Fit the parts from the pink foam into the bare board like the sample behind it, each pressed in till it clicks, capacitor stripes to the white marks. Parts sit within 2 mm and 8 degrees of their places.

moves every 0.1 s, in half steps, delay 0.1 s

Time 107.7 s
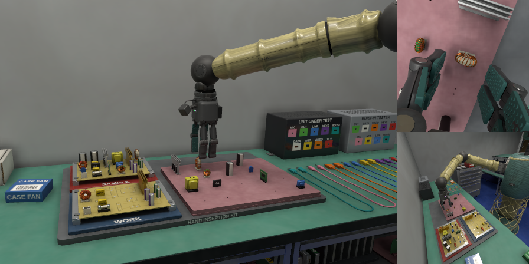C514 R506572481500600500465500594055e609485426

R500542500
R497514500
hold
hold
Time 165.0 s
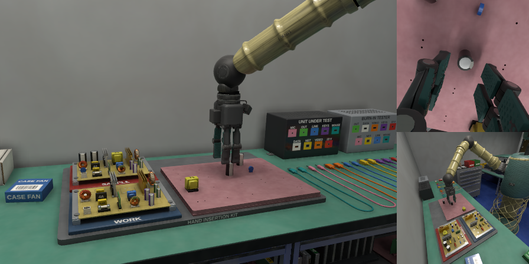C514 R522570469501600500535500406045e607452409

hold
hold
R500520500500500500496
R499540499500500500487
R499532499
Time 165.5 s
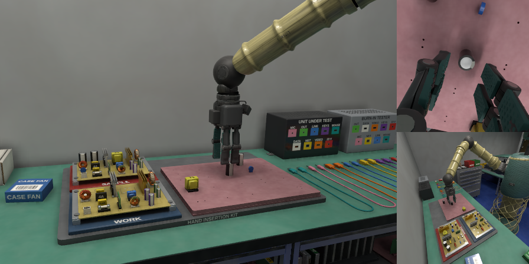C514 R522573469501600500535500406040e605454410

R500510500
hold
R500498497501500501478
R500500500
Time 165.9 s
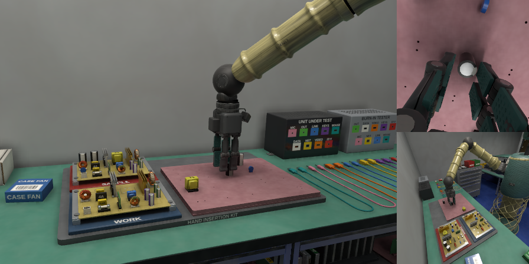C514 R522576469501600500535499406032e605454411

hold
hold
hold
hold
R499478499
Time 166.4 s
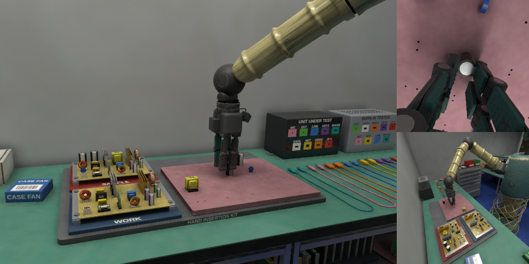C514 R522576469501600500535500406020e606454411

R496450498
R485424492
R470414484
R439438471
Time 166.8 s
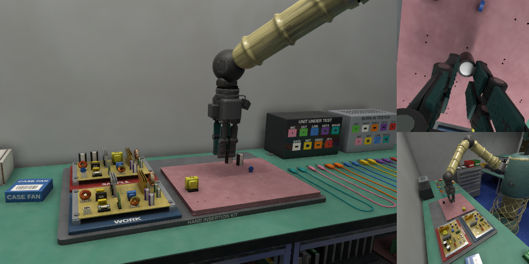C514 R519561468500600500535500406020e607448407

R415472458499500499500
R394494450
R381500445
R377500440e400500481
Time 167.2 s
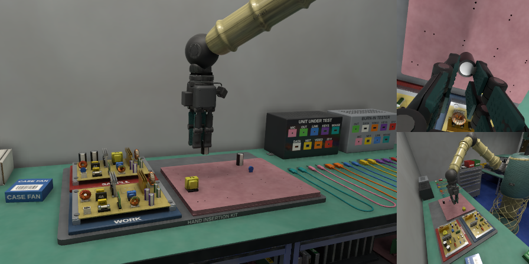C514 R497558457501600500535499406020e590446404

R377498440
R377500441
R377500443
R377500443
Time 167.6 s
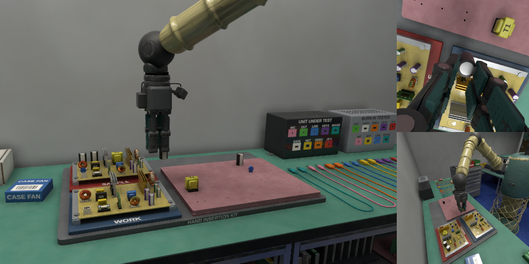C514 R470558444501600500535499406020e568448399

R379500442
R391500447
R406500455e438536491
R434508468e459536502
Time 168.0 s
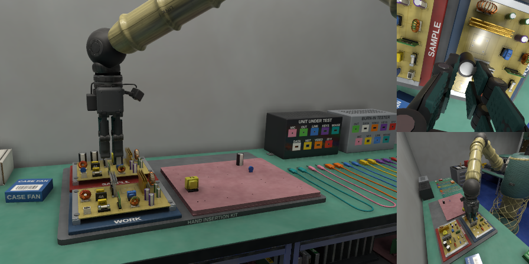C514 R448558434502600500535499406020e553453394

R460518482e472526501
R482538492
R495556497
R500554500
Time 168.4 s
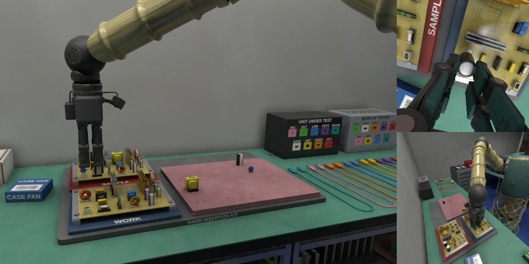C514 R440566430501600500535500406020e545461395

R501538501
R501518499
hold
hold
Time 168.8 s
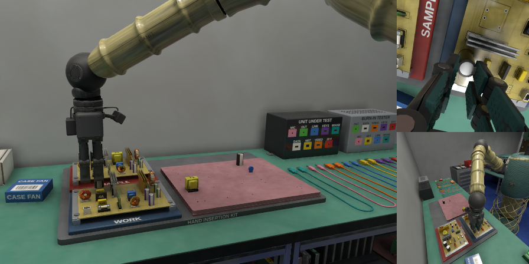C514 R440571430501600500535500406020e544463396

hold
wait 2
R503498500
hold
hold
